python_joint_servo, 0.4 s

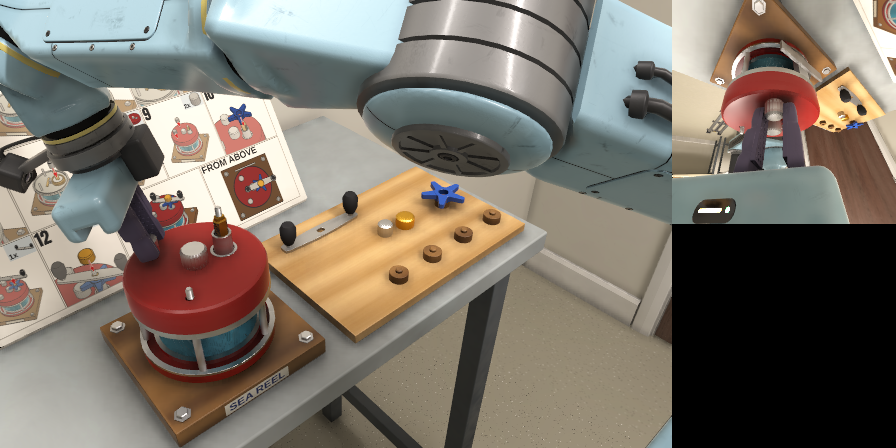R joints -54 64 -47 49 -5 115 109, 570 375 132, -16 -22 -96, 80 -60 0, 17. Torso joints 474. Camera 137 515 449, 62 -52 -59, -65 -76 -1
arm.servo_j([-0.936, 1.108, -0.817, 0.855, -0.095, 2.000, 1.903])
arm.gripper.move(0.017)
torso.move(0.474)

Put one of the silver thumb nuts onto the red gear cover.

arm.servo_j([-0.934, 1.116, -0.844, 0.852, -0.054, 2.040, 2.032])
arm.gripper.move(0.000)
